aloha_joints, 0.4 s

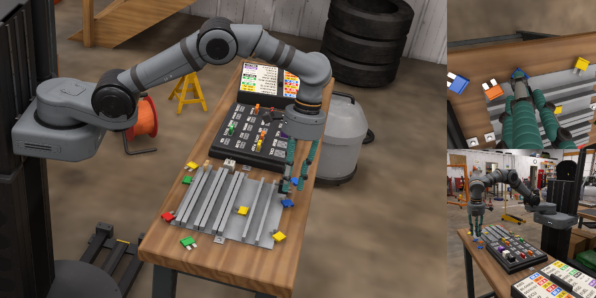R joints 18 -21 46 64 -36 85 -46, 665 -84 59, -2 -18 -98, 47 -87 15, 33. Torso joints 731. Base. Camera 499 -1274 927, -1 83 -55, 99 8 11
[0.319, -0.363, 0.809, 1.114, -0.626, 1.489, -0.810, 0.26, 0.731, 0.000, 0.000, 0.000]

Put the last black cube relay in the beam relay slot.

[0.205, -0.380, 0.772, 1.202, -0.755, 1.524, 0.087, 0.24, 0.731, 0.000, 0.000, 0.000]
